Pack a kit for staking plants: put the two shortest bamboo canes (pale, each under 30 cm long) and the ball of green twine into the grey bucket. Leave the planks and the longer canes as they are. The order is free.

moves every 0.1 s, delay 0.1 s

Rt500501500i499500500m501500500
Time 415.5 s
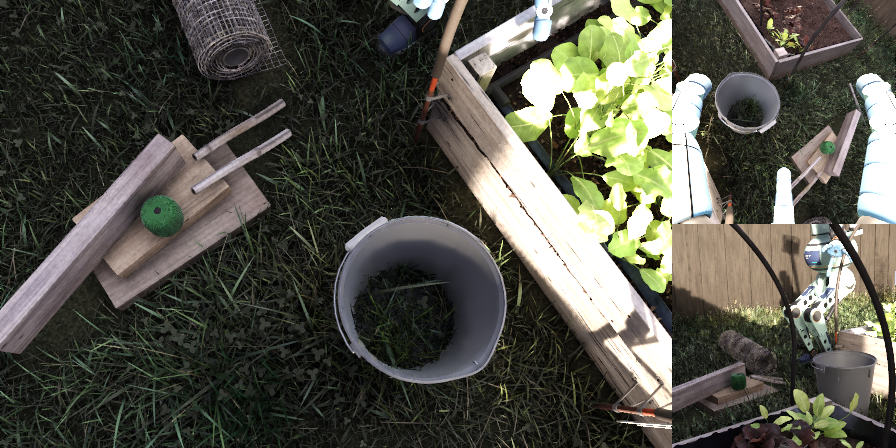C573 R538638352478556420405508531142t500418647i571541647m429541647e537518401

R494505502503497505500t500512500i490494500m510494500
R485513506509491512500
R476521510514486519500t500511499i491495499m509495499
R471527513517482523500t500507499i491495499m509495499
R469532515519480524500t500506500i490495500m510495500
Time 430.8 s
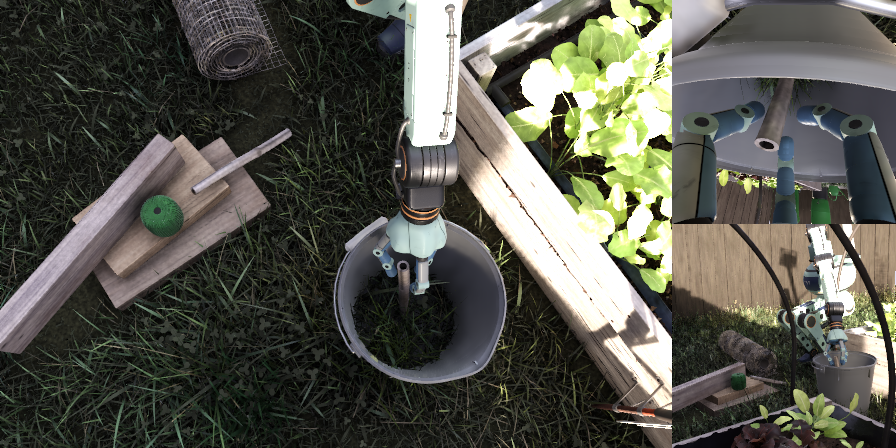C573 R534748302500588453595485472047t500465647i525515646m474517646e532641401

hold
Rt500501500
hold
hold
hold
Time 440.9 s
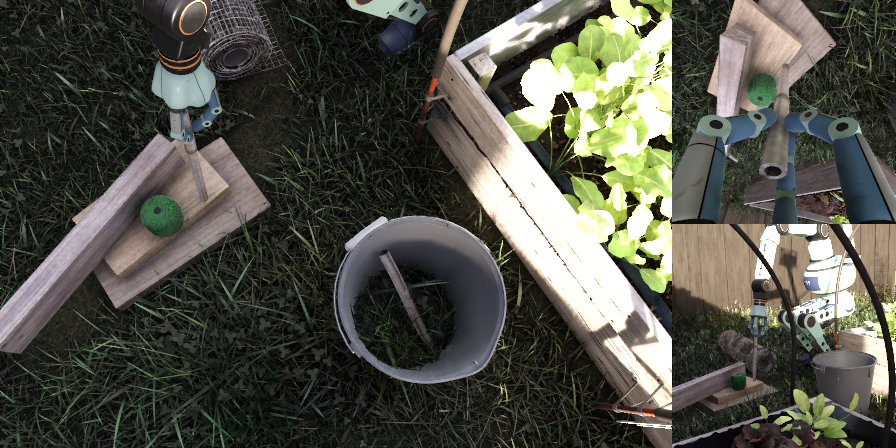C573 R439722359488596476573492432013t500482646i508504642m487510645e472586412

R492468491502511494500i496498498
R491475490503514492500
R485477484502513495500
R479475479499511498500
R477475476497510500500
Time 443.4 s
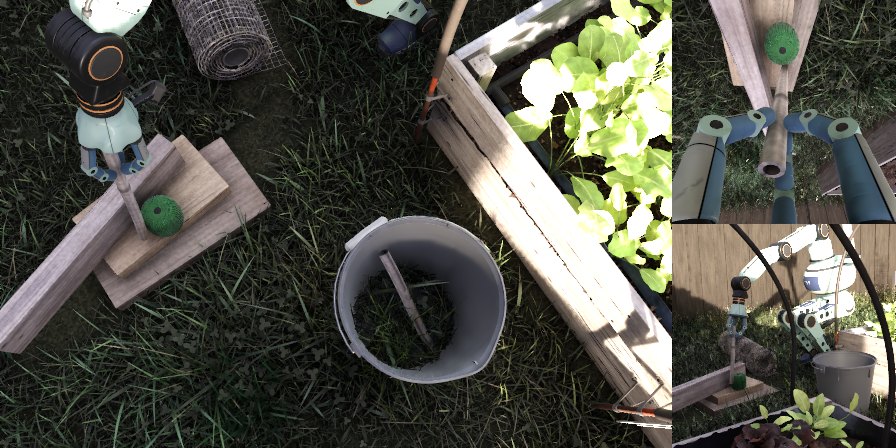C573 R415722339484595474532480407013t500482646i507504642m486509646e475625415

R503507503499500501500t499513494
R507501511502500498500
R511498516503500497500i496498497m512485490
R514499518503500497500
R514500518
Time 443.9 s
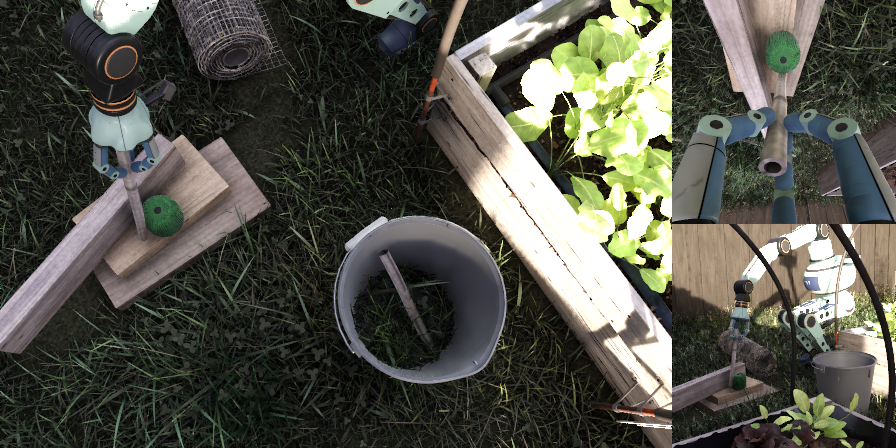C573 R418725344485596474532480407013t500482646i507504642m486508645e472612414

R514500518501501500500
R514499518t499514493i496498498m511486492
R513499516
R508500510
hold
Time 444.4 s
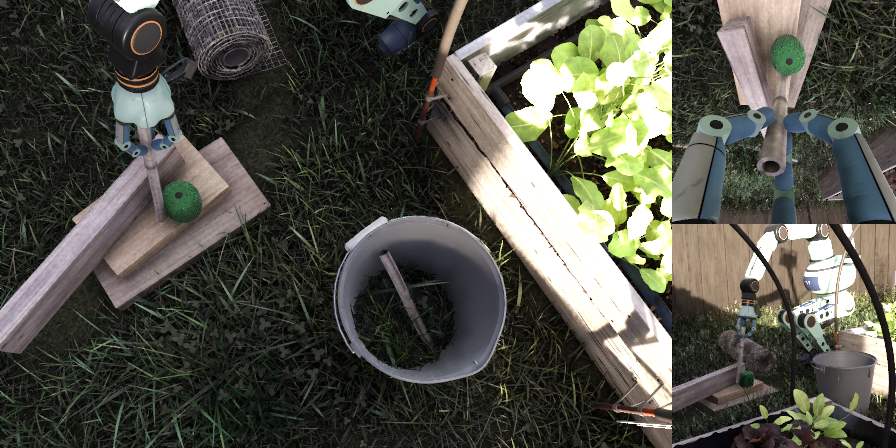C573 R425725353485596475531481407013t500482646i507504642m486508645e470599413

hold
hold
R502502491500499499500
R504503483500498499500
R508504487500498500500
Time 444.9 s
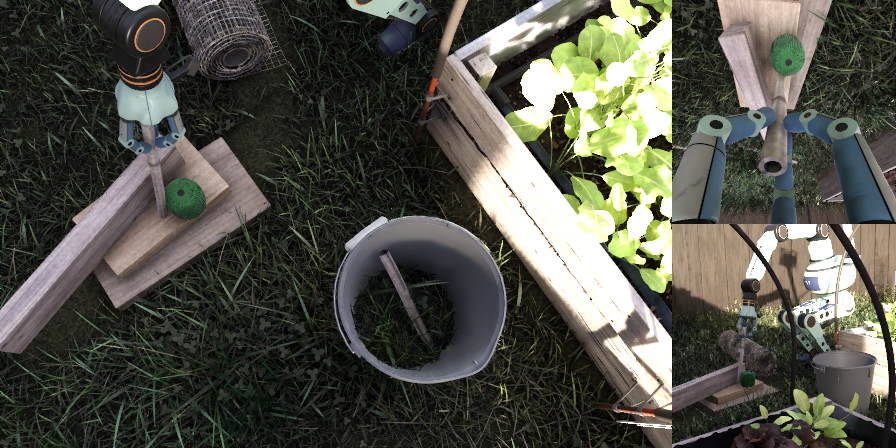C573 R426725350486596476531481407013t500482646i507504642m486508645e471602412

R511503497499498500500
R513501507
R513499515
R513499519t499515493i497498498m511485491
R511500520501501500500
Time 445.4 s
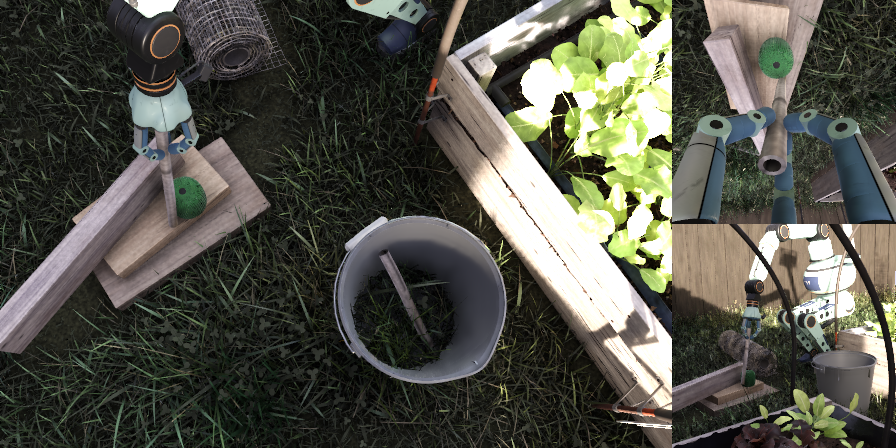C573 R432726352487596474534480408013t500482646i507504642m486508645e471596412

R511500520
R510500518
R506500510
R502501504
hold
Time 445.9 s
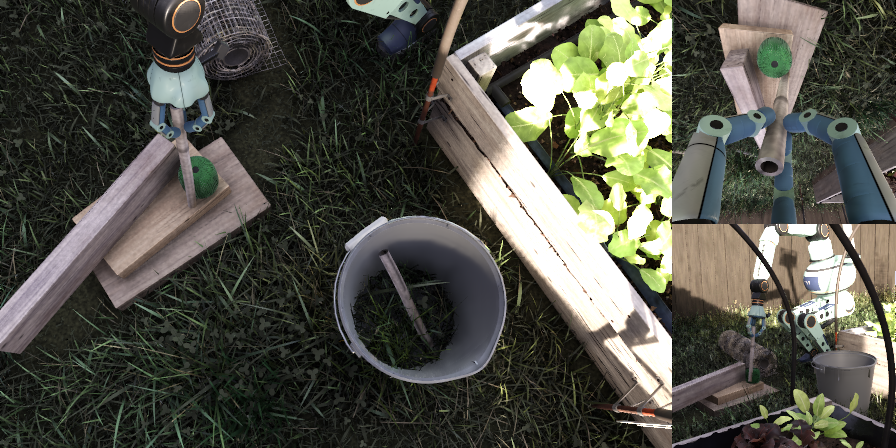C573 R437726361486596475533481408013t500481646i507504642m486508645e471591413

hold
R499484496499498501500
R499467491499495503500
R506455489498492504500
R517454491498490503500t499515493i498498499m512486492
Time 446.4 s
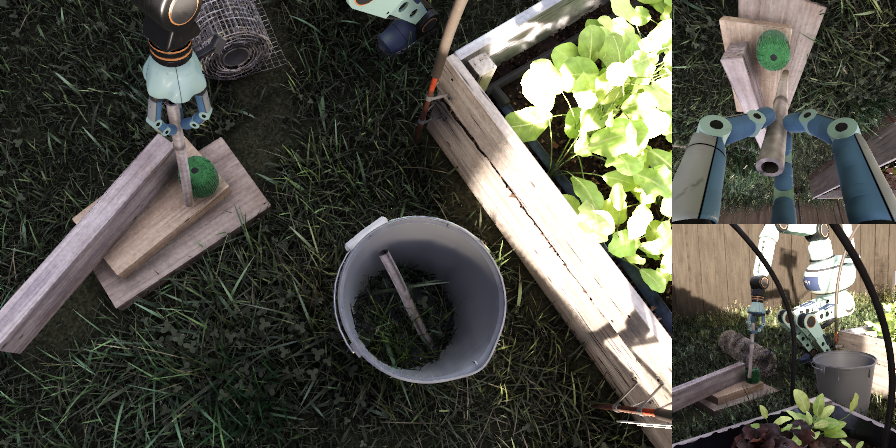C573 R437717358485595473538480410013t500482646i507504642m485508645e472580413

R535462494497488503500t499516492i497498498m513485491
R550474497495487505500t499517491i495496497m514484490
R556480497493488506500t499517491m515483489
R557480496491489507500t499516492
R557479496489489507500t499515492m514484489
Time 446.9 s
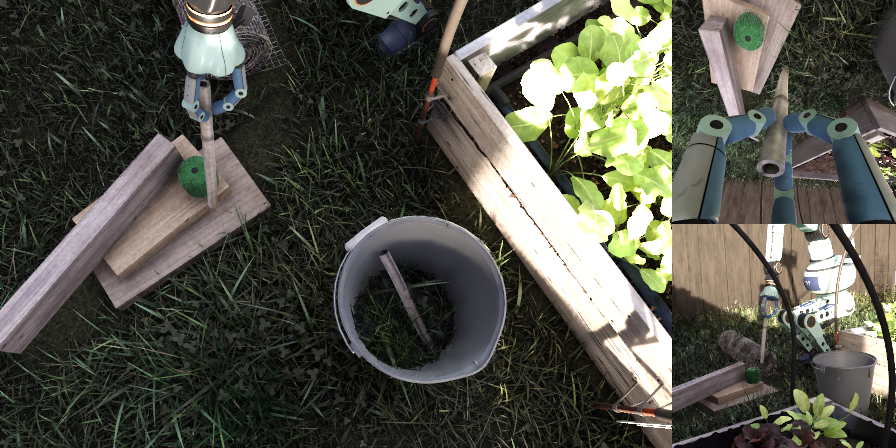C573 R460700355483590460559477423012t500482646i507504641m485508645e483561411

R555478496488489506500t499514493i498498498m512485491
R555478495489488506500t499515492i496497497m514484489
R555479493490487505500t499516492m515483489
R554483488492486504500t499516492
R553488483495485503500t499515492m514484489
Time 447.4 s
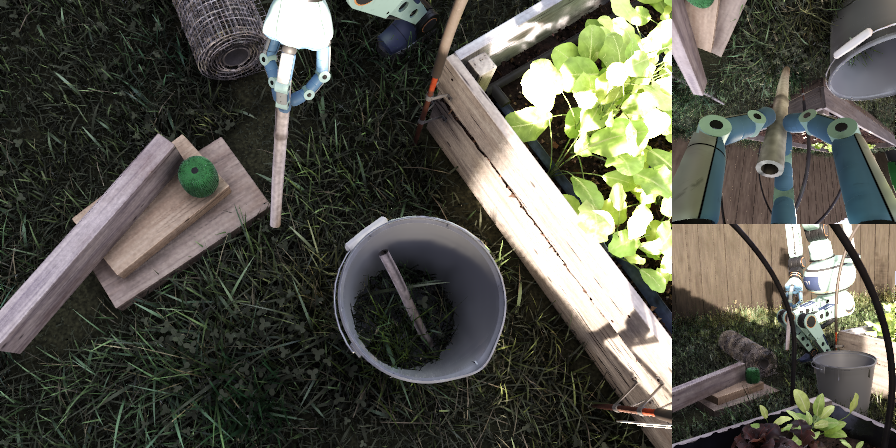C573 R491687352485578440577471443012t500482646i507504641m485508645e496553407

R554494478497484503500t499515493m514484490
R553499474499483503500t499510495i501500500m509488493
R552503472499483503500t499511495
R549508472500484503500t499513494i500499500m511487493
R536519467502487502500t499515493i497497498m512486491
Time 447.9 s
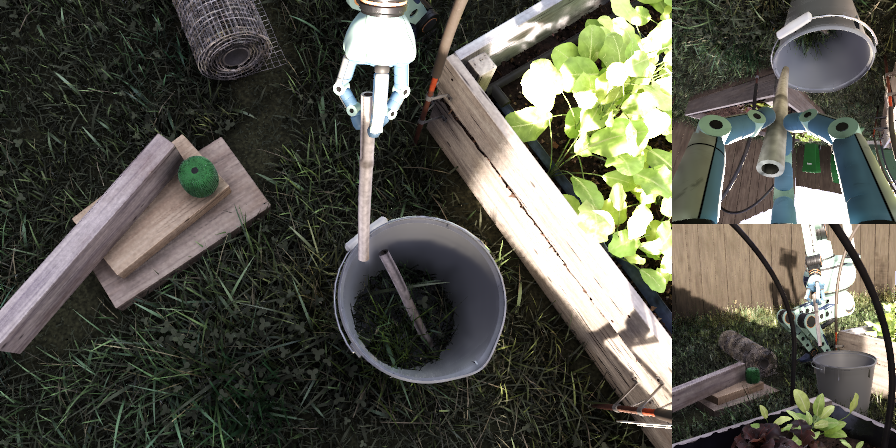C573 R520686339499575434592475470014t500481646i508504642m485508645e511556400

R521531464505492500500t499516492i495496497m514485490
R506542464508496499500t499517491i494496496m515484489
R497547466510499498500t499517492
R494550467510500498500t499516492i495497497
R495549469509500498500t499515492
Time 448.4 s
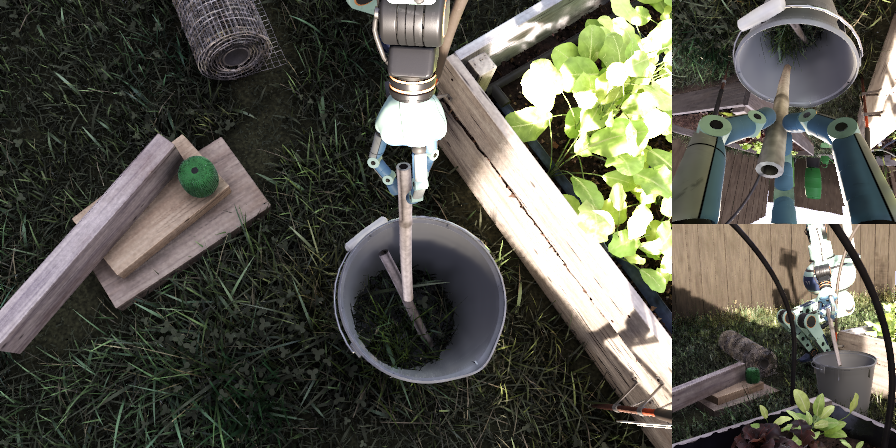C573 R528706320506583445595478477012t500482646i507503641m485508645e516580392

R498539476507499498500t499515492
R501529482504499499500t499515492
R502523485502500500500t499515492
R503524486502500500500t499515493
R505530485503500501500t499514493i498498499m513484490
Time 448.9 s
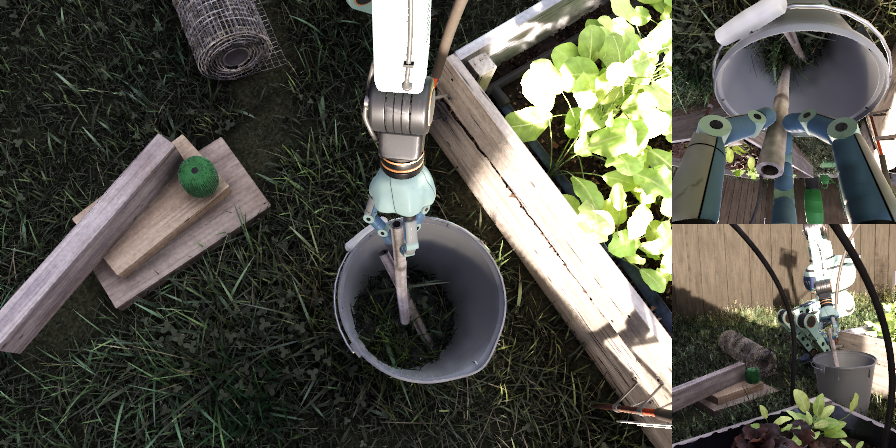C573 R528725309509588454595478477012t500482646i507503641m485508645e519602390

R508538484503500502500t499511495i500499500m511487492
R509538488502500503500t499513494i498498499m513486491
R509533493501501504500t499516492i495497497m515484489
R507524497500501504500t499517491i494497496
R505517500500501503500t499517492
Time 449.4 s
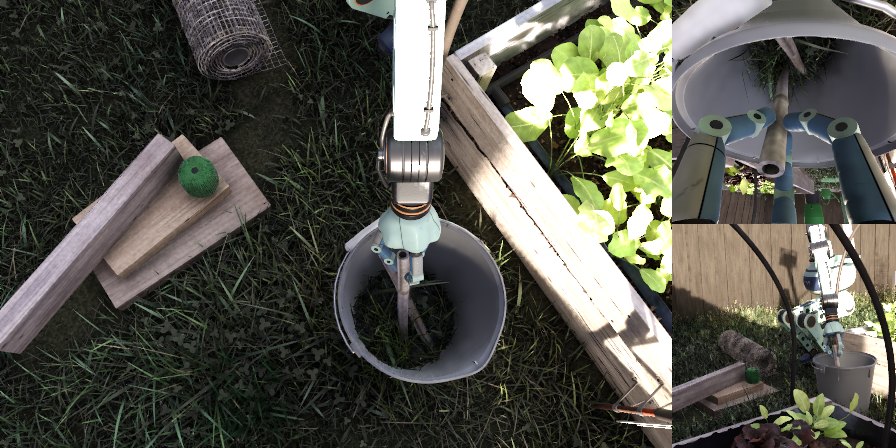C573 R533743303504591459596484475013t500482646i507503641m485508645e529633397

R503511500499502503500t499516492i495497497
R503508501499502503500t499514493i497498498m513485490
R502504501499501502500t499510496i501501501m509488494
Rt499511495m510487493
Rt499512494
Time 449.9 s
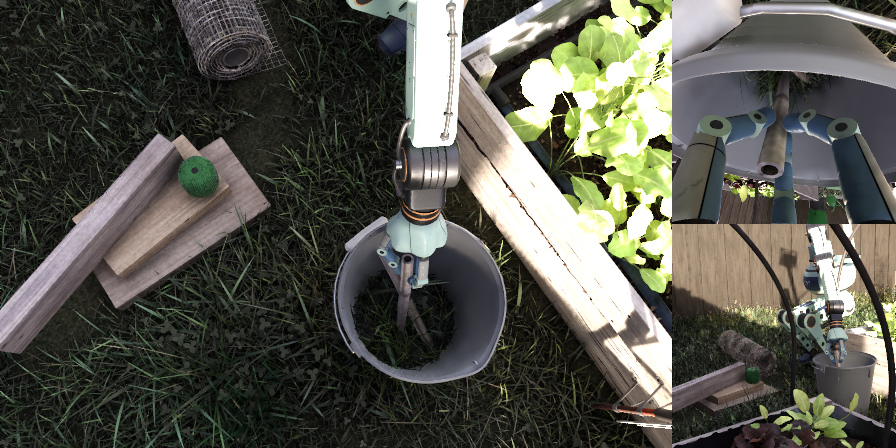C573 R534747303499591458596488473013t500482646i508504642m485508646e533640401

Rt499512494i499499500m511487492
R500501500t499511495m510490493
Rt500504499i500499500m504495498
R500500500t500499500i501500500m499500500
Rt500497500i503502500m497501500
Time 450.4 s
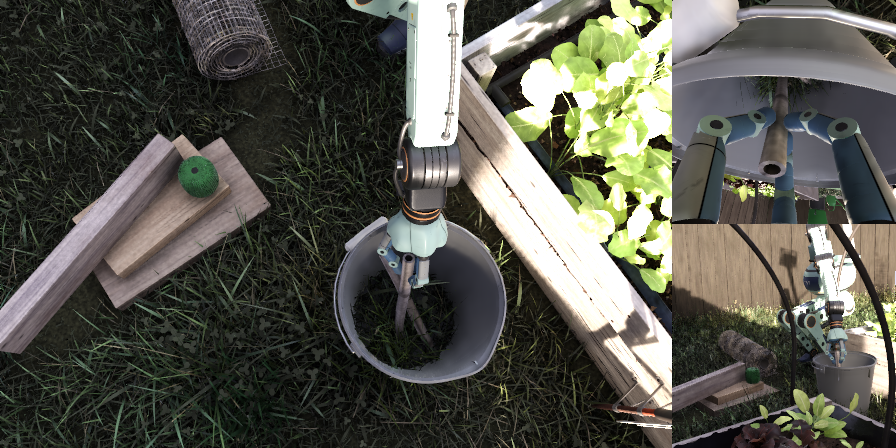C573 R534748304499591458596488473014t500481646i508504642m485509646e533641401

Rt500495500i504503500m496502500
Rt500485500i515510503m487507500
Rt500485500i517510503m486507500
Rt500490500i516509503m489506501
Ri510506502
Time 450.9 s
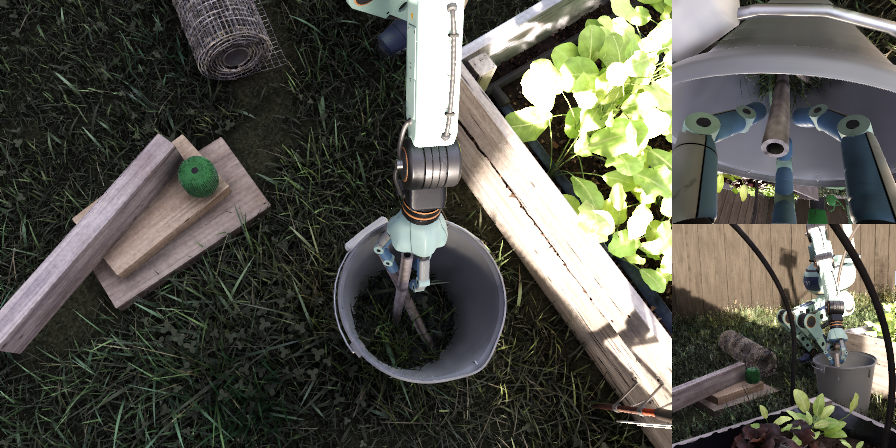C573 R534747303499591458596488473044t500466647i522513645m473516646e533641401

hold
hold
hold
R499496504504498497500t500491500i509505500m492505500
R499490507508496495500t500479500i519511500m482511500
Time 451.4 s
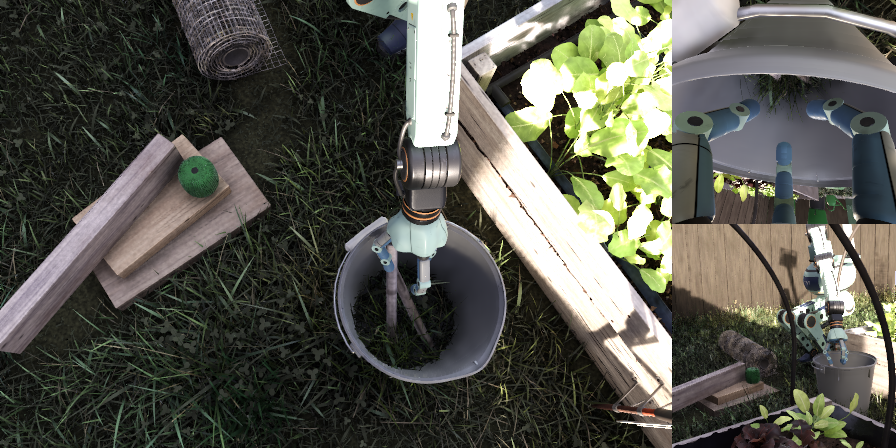C573 R534747304500591458596488474053t500465647i529517646m470517647e532639400

R498476501507495493500t500478500i520512500m481511500
R499466494503496492500
R499471496498498495500
R500481504493501498500
R500480510490502500500
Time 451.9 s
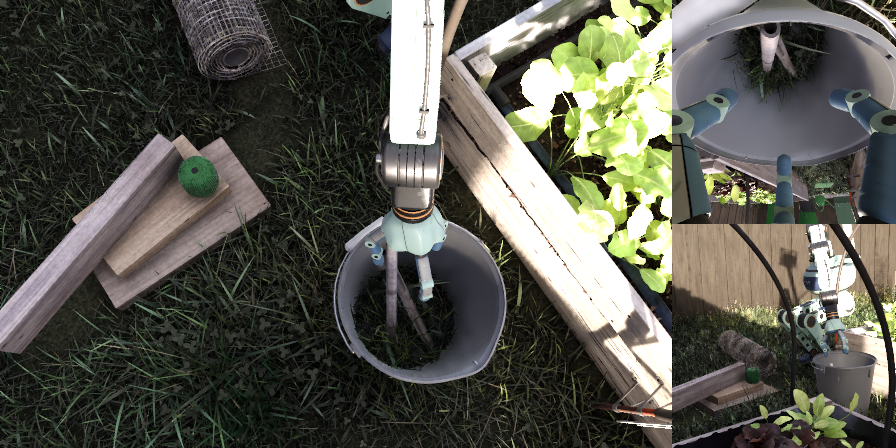C573 R534735304511592462596479479099t500442647i550529647m451529647e524618392

R500472513489502501500
R500462515487503501500
R494456518487504502500
R477465523492510500500
R460481528497516497500
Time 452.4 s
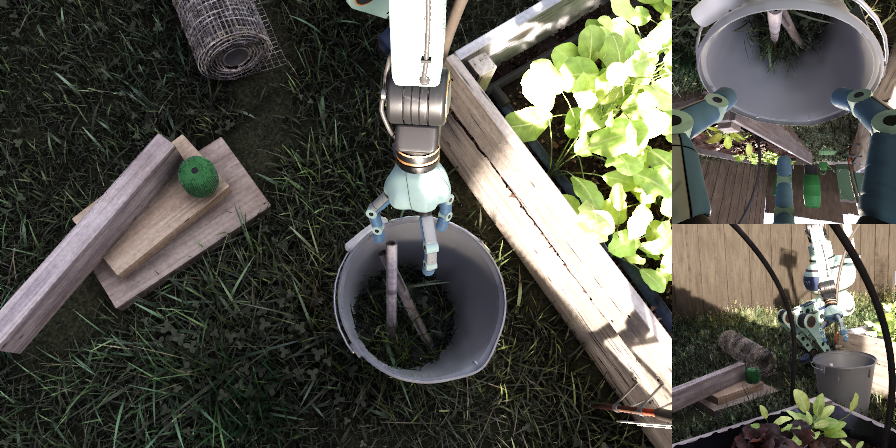C573 R532716311506581442594476477100t500442647i550529646m450529647e518588390

R453494532499518497500
R453501534500518498500
R453505533501517498500
R452507532501517499500
R451509530501518500500
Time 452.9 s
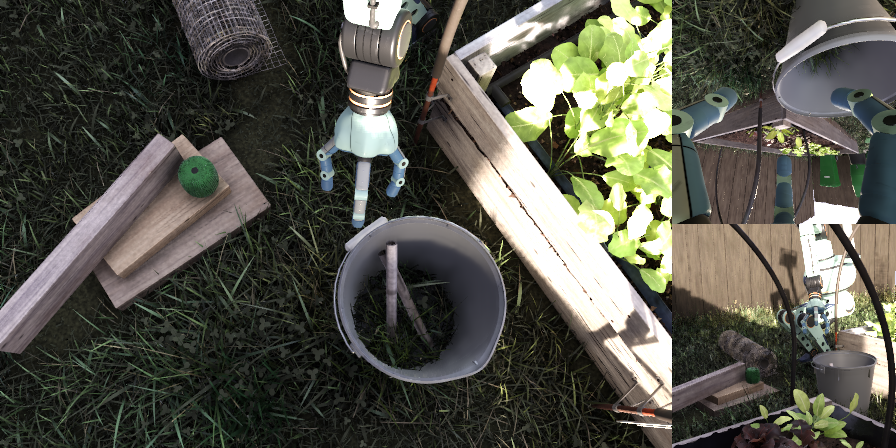C573 R505714328491580441581471448100t500442647i550529646m450529647e504582394

R452512528501517500500
R453516530501517500500
R455519532501517500500
R456521532501517500500
R456523530500517500500
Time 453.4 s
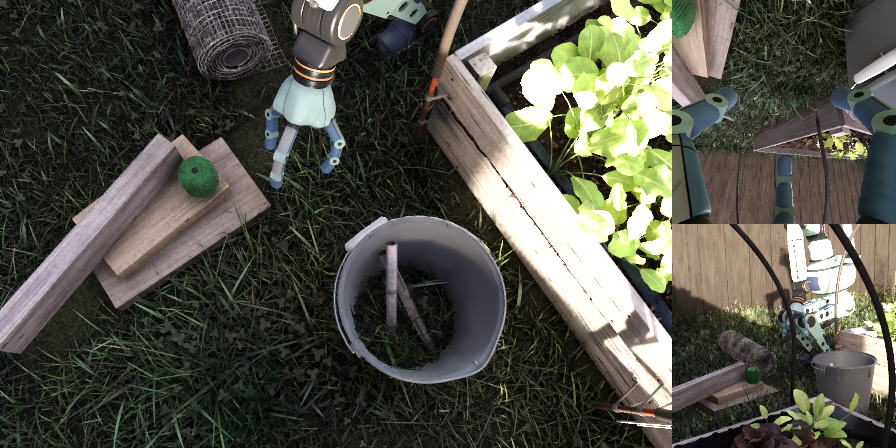C573 R479722345474581448560471425100t500442647i550529646m450529647e491588399

R456524528500517501500
R456527528499517501500
R457529525498517502500
R458531523497517502500
R461535518495517502500
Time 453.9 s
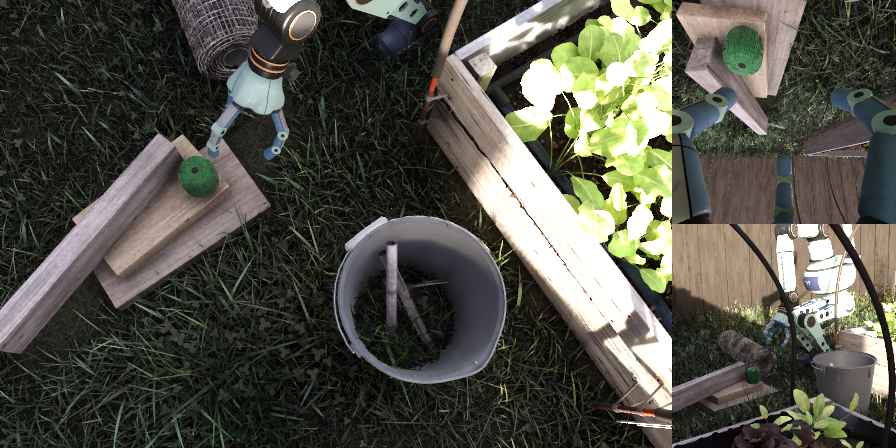C573 R454737360457580457534470411100t500442647i550529646m450529647e481604405

R465538513494518503500
R473536507493516503500
R481530502493512503500
R490517499
R497505499499502501500
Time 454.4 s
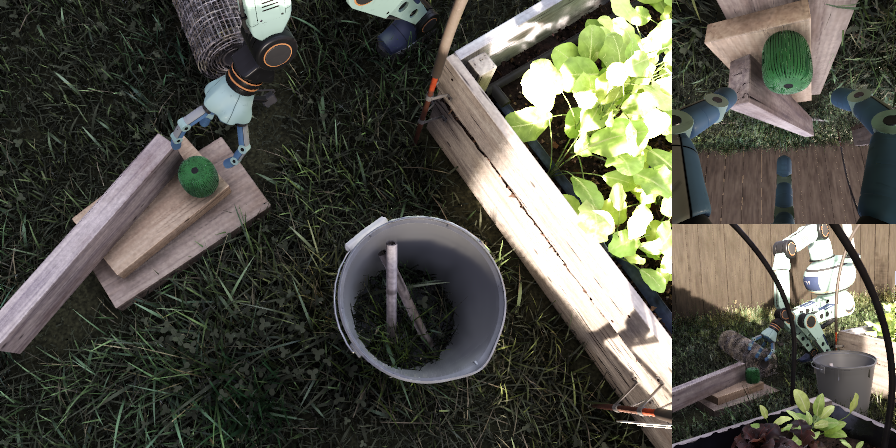C573 R438755365443573462510460409100t500442647i550529646m450529647e481626411

R500500499
hold
hold
hold
R494513494499499499500
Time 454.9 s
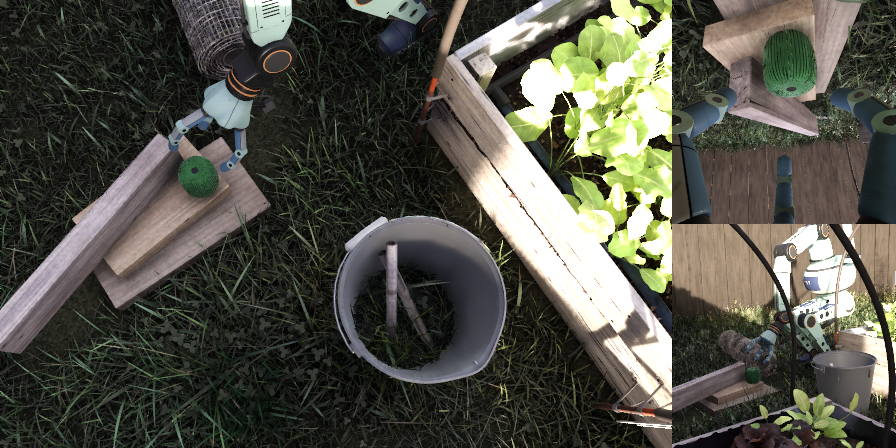C573 R438755365443573462510460409100t500442647i550529646m450529647e482626411

R486527488498499499500
R483531485497498500500
R483528485496498502500
R486522488495498503500
R490515492494498503500
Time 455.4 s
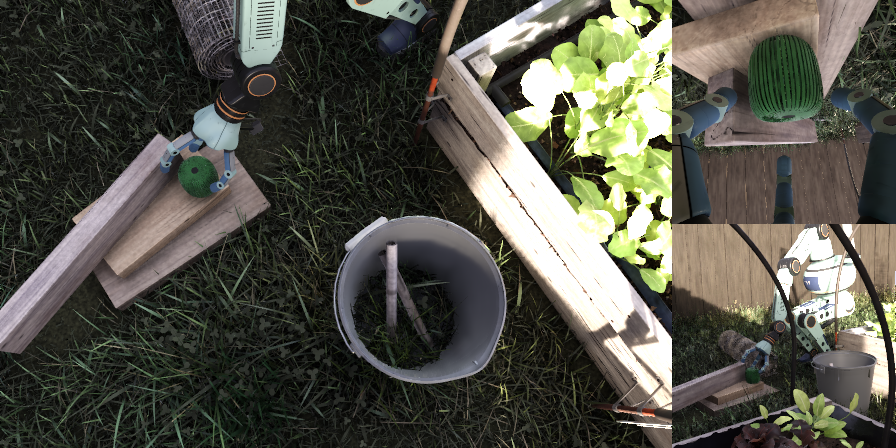C573 R430769357443569456513455412100t500442647i550529646m450529647e488650422

R494509495495499503500
R497505497496499503500
R499502499497499502500
R499500500
hold
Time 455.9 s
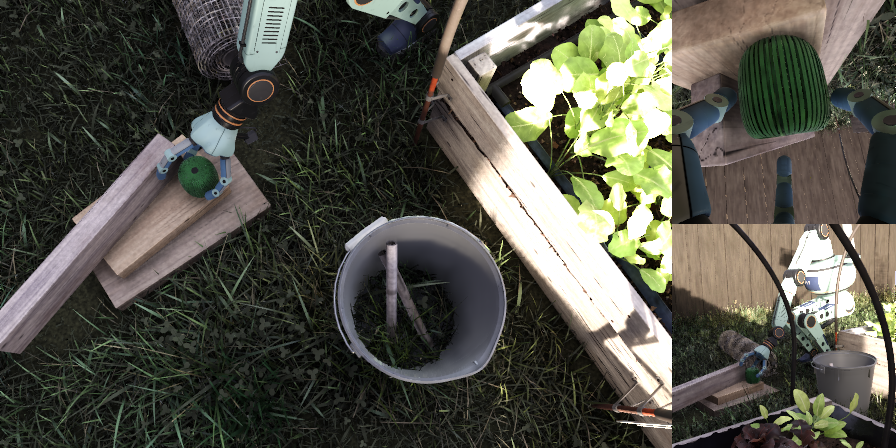C573 R428771356441564451516450415100t500442647i550529646m450529647e494660429

hold
Rt500508500i495497500m504497500
Rt500514500i490494500m510494500
Ri490494500
Rt500507500i490494500m510494500
Rt500498500i495497500m504498500
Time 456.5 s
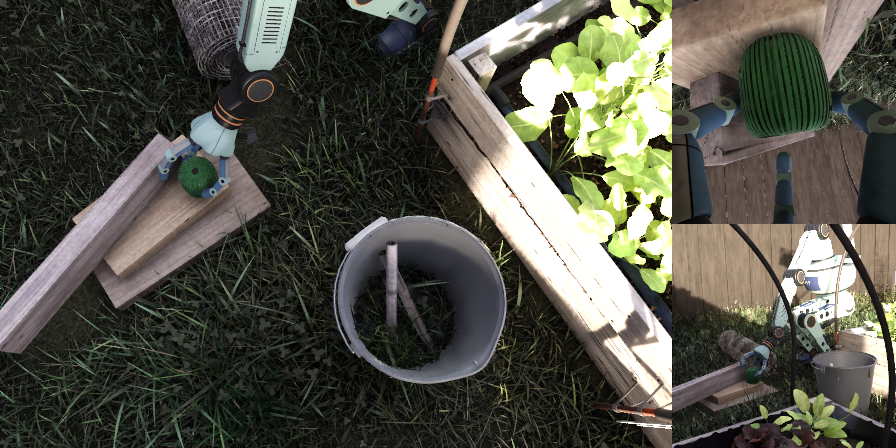C573 R428771356441564451516450415081t500453647i543526647m458524647e494661429

Rt500502499i491493499m507496499
Rt500508498i487490497m511494497
Rt500511499i489491498
Rt500516498i487489497m511493497
R500500500t500516498i487487498m508495499
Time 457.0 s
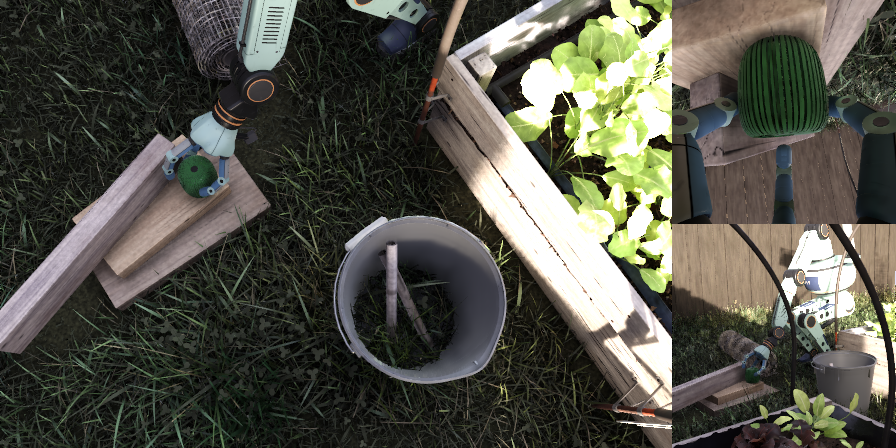C573 R428771356441564451516450415069t500451646i537525646m471517644e494661429

Ri488485497
Rt500513498i488483497m503499500
Rt500512498i490483497m500501500
Rt500509499i493485498m496503501
R501498499502500499500t500508499i495486498m494503501
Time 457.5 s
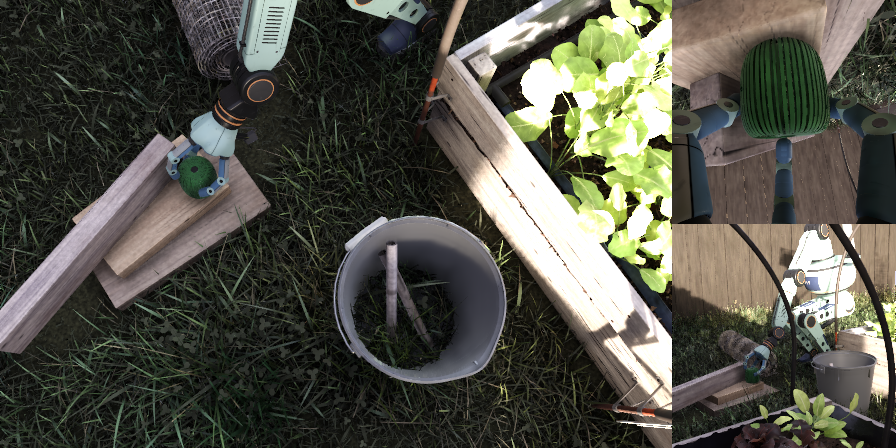C573 R428771356441564451516450415063t500453647i537526646m477514644e494661429

R501495498503499498500
R501489499504498499500t500512498i491485497m500499500
R502483502505497499500t500515498i487484497m504498499
R505475505506495500500m505497499
R508467508506492501500t500514498
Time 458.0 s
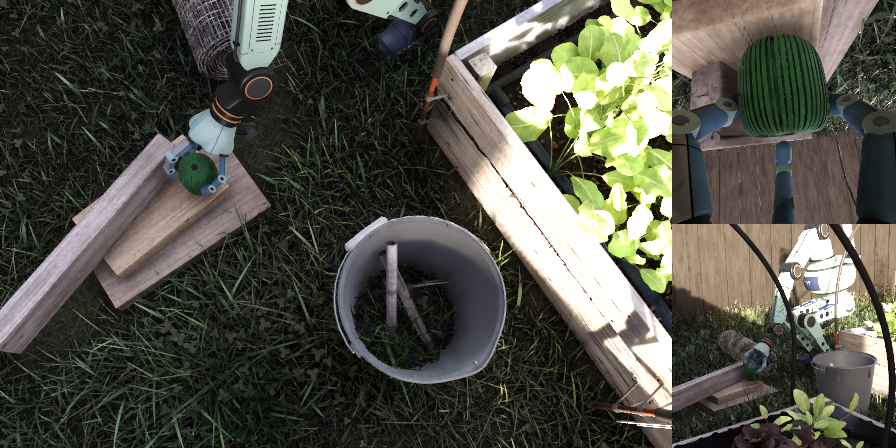C573 R429766356444568454518456412066t500452647i539524647m474515644e484643419

R512457509503490502500i487483496
R515451509500488503500
R519453507497487503500
R520460504495488502500t499513498i488484496m499501500
R512477502496493501500
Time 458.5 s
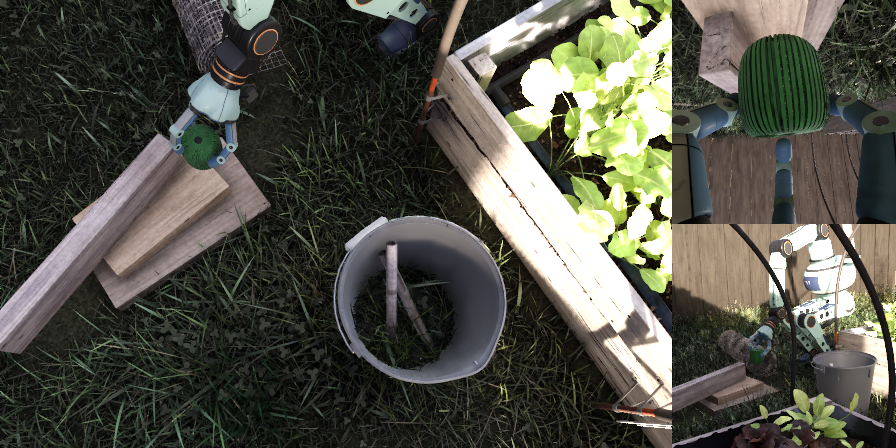C573 R438742360451566443538458418064t500452647i540524647m477513644e474614412

R504492500498497500500t499512498i489484497m498501500
hold
Rt499513498i488483496m501500500
hold
hold
R505491488499498500500
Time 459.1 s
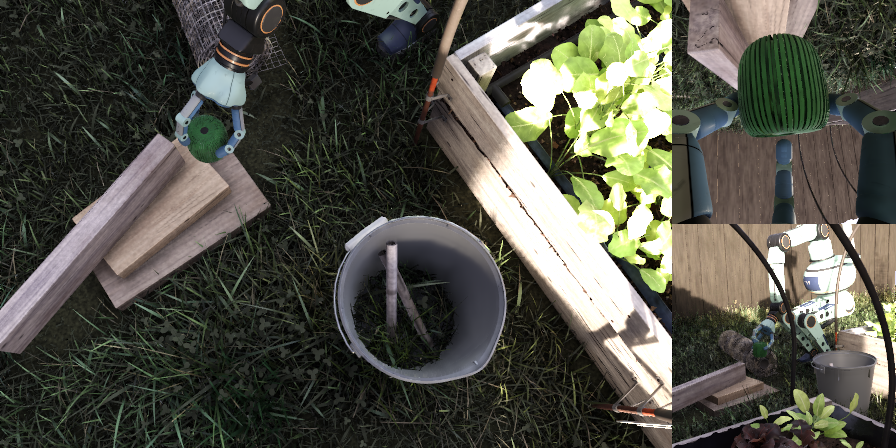C573 R440738360453564439542456421065t500452647i540523647m476514644e473613413

R512481474497496501500
R520474465497495501500
R526471461497494500500
R532471459497493499500
R536474460497492499500
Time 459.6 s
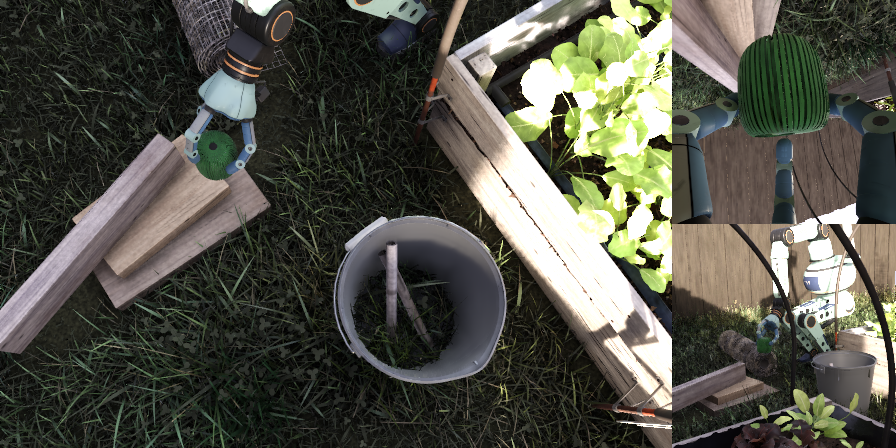C573 R450727344459561433549452427065t500452647i540523647m477514644e481603405

R540478463498492498500
R544481465498491497500
R548485469499491497500
R551487472500491497500
R553491477501491496500
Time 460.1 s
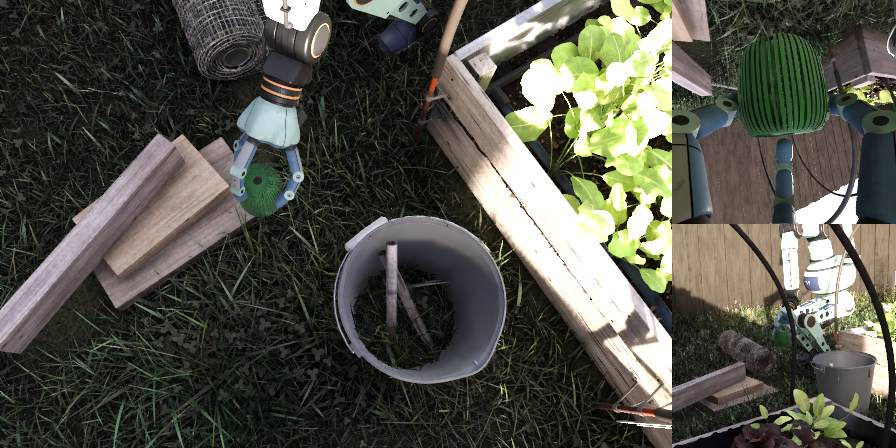C573 R474716325472561425557448436065t500452647i540523647m477514644e494595397

R555494480502491496500
R556497483503491496500
R556499484503491496500
R555499481502491496500
R553499477501491497500
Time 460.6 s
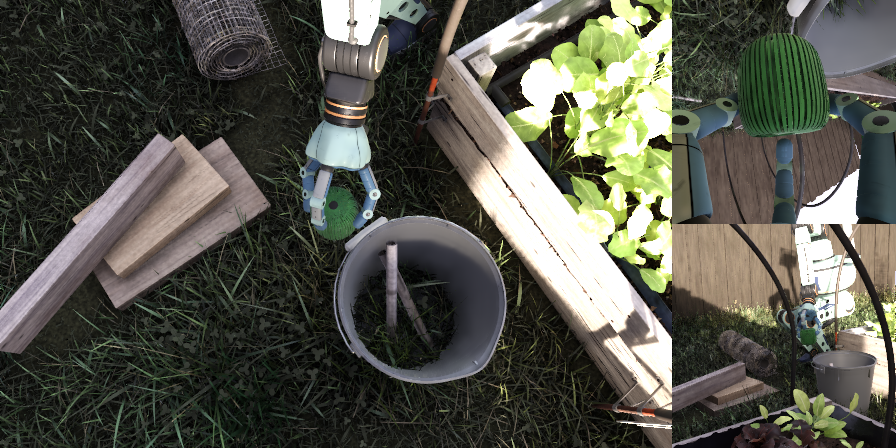C573 R506714315489565425563446444065t500452647i540523647m477514644e508592392

R553500474501492497500
R551503473502492497500
R546512474504493496500
R541525477507494495500
R531540488510495496500
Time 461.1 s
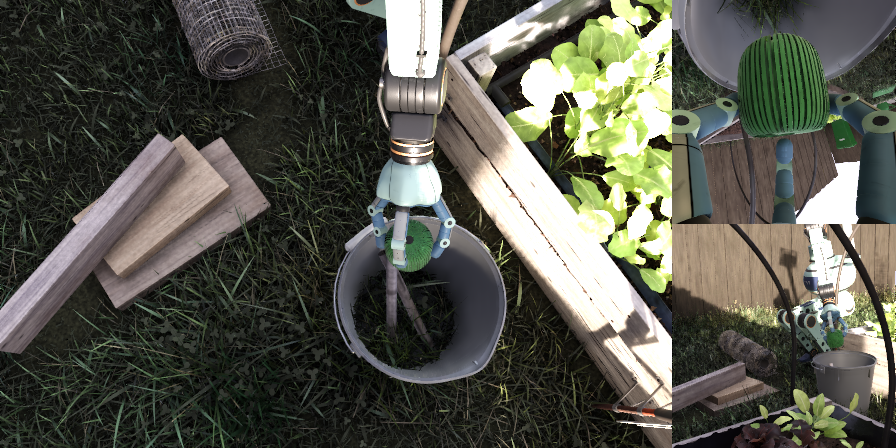C573 R533718301504569428567445450065t500452647i540523647m477514644e523602390

R521549499511496498500
R513550503510497499500
R508544502508498499500
R504533501505500500500
R502522501
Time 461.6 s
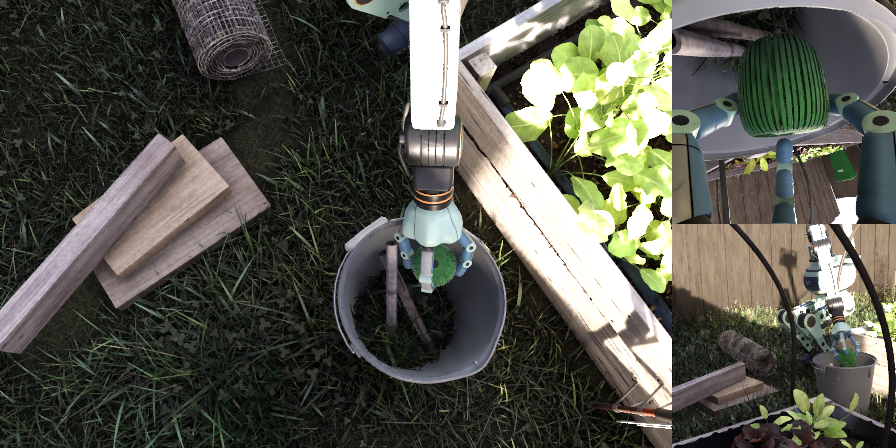C573 R543743300510581442569452445065t500452647i540523647m477514644e531630396

R501514501501501501500
R500511501
R500506500
hold
hold
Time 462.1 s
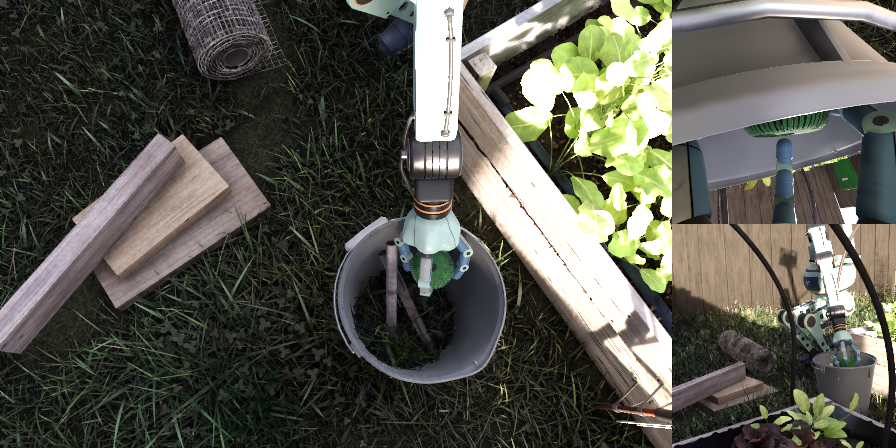C573 R543749301508582443569454444065t500452647i540523647m477514644e533639400

hold
Rt500507499i493492499
Rt500501500i500500501
R500500500t500498500i502501500m498501500
Rt500496500i504502500m496502500
Rt500490500i509504499m484509502
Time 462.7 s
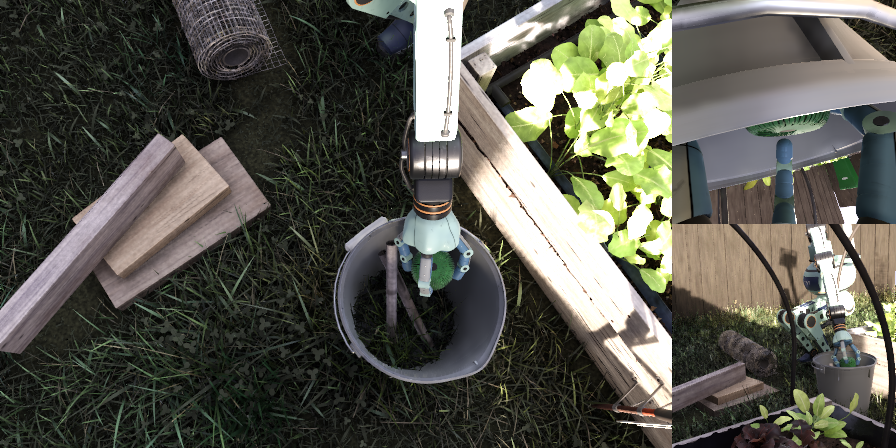C573 R543749301508582443569454444069t500450647i542525647m476515644e533639400

Rt500491500i507504500m479512503
Rt500497500i504502500m481511502
Rt500502500m488507501
Rm494503500
hold
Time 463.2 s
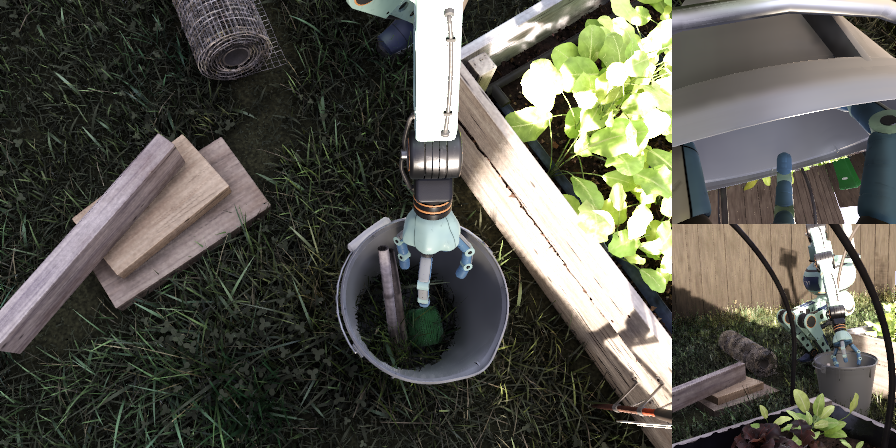C573 R543749301508582443569454444094t500444647i548528647m454527647e533639400

hold
hold
hold
R499489499t500496500i504502500m495503500
R499477499499499499500
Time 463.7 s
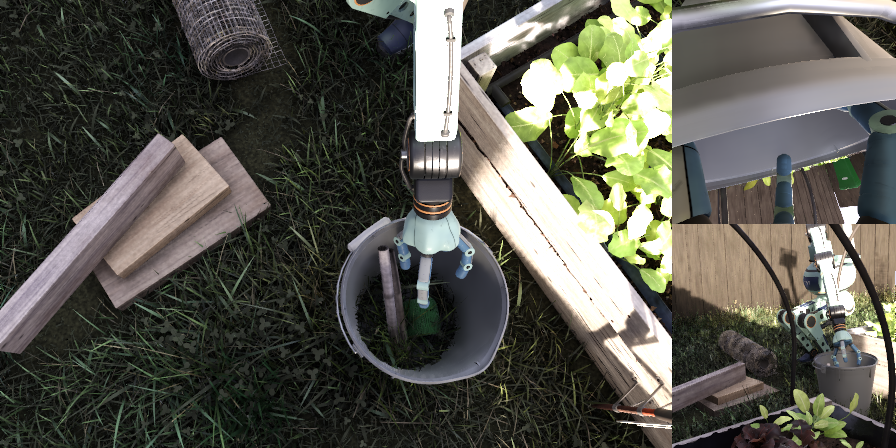C573 R543747300508582443569454444095t500444647i548528647m452528647e532636398

R498472499497499499500t500496500m496502500
R496474500496500500500
R495475500496501501500
R496474500495502501500
R491465499493502501500
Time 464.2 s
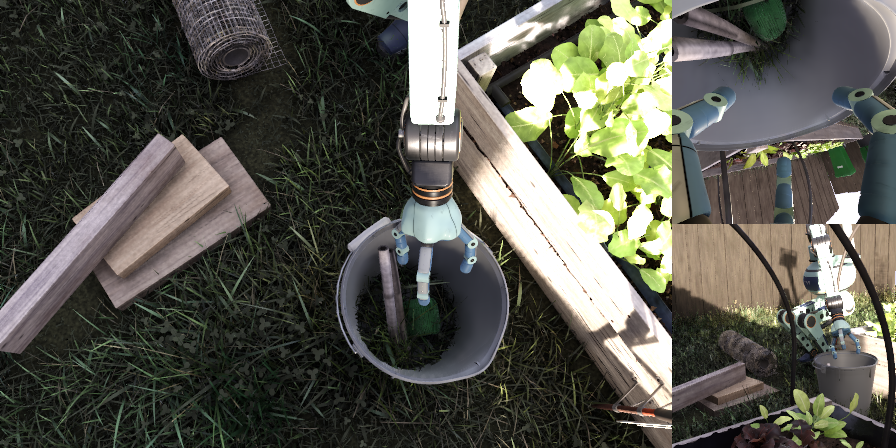C573 R541733300508577437568449447103t500440647i552530647m449530647e527615391

R484453498490503501500
R477447505489504502500
R473449515491505502500
R469457526494505502500
R467465534496505502500
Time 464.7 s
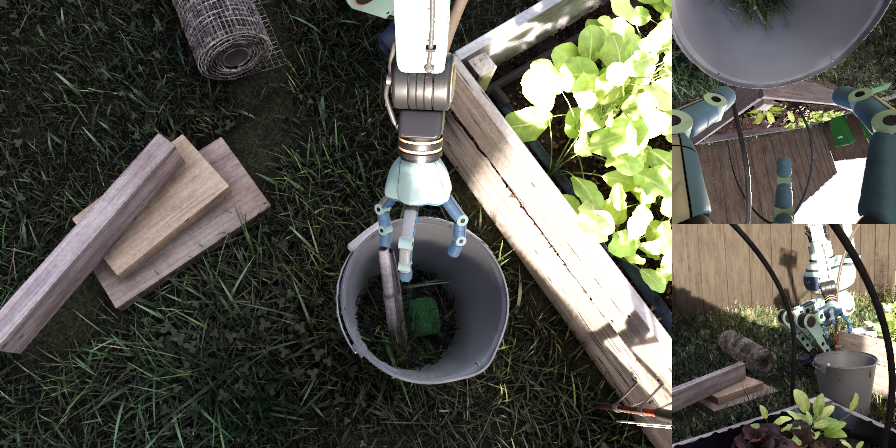C573 R528706306501565424566443451103t500440647i552530647m449530647e518588390

R470475535498505501500
R476484531500504501500
R485492521501503501500
hold
hold
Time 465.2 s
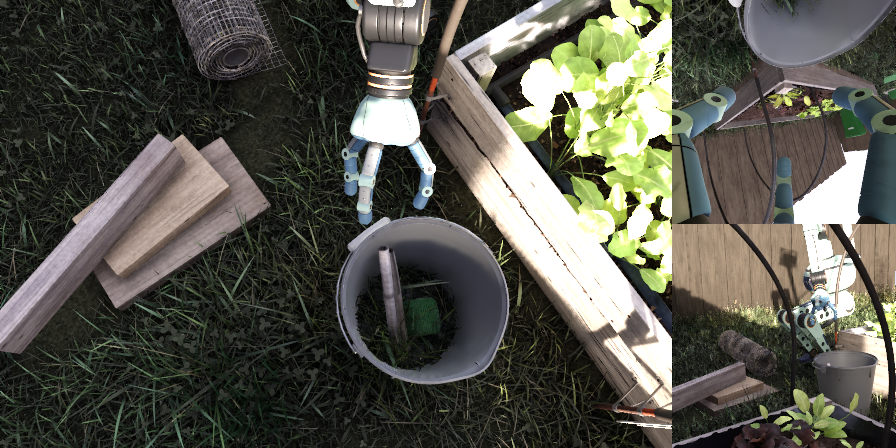C573 R517698319495564424564443448103t500440647i552530647m449530647e511576393

hold
hold
R500500500
hold
hold
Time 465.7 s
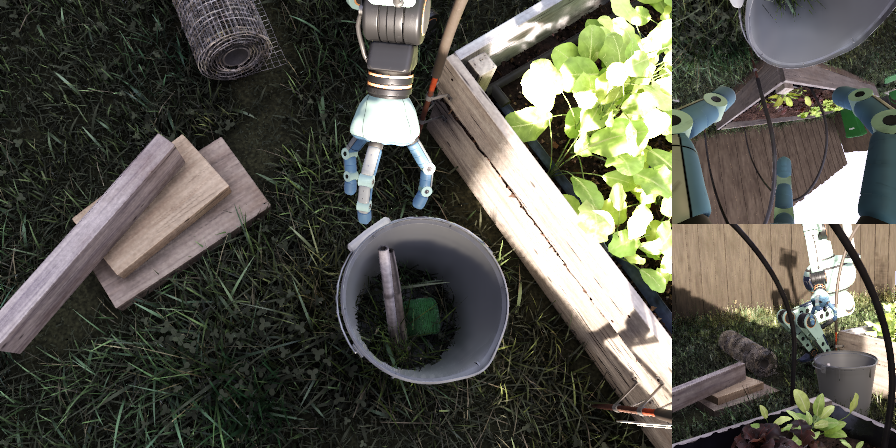C573 R517698319495564424564443448103t500440647i552530647m449530647e511576393

hold
hold
hold
hold
hold
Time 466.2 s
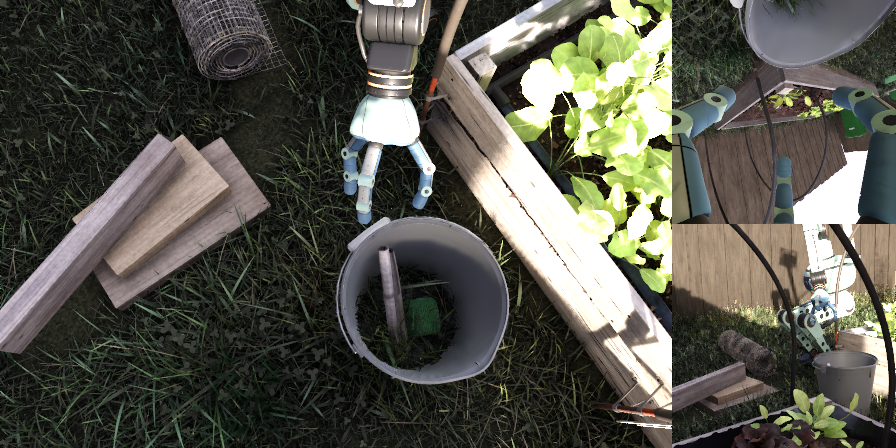C573 R517698319495564424564443448103t500440647i552530647m449530647e511576393

done
